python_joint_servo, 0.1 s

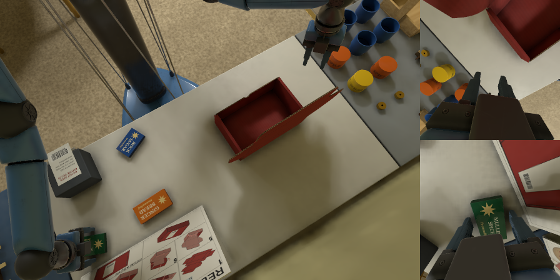R joints 24 29 49 0 -78 -91, 551 -420 18, 1 0 -100, 92 -38 1, 79. L joints 36 11 99 7 -101 -88, 460 461 145, 20 0 -98, -79 -59 -16, 40. Torso joints 777. Base. Camera 661 -24 804, -24 12 -96, 53 85 -3
right.servo_j([0.410, 0.507, 0.862, 0.000, -1.363, -1.587])
right.gripper.move(0.079)
left.servo_j([0.632, 0.189, 1.727, 0.124, -1.754, -1.537])
left.gripper.move(0.040)
torso.move(0.777)
base.move(0.000, 0.000, 0.000)

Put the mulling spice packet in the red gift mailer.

right.servo_j([0.410, 0.511, 0.854, -0.001, -1.362, -1.587])
right.gripper.move(0.047)
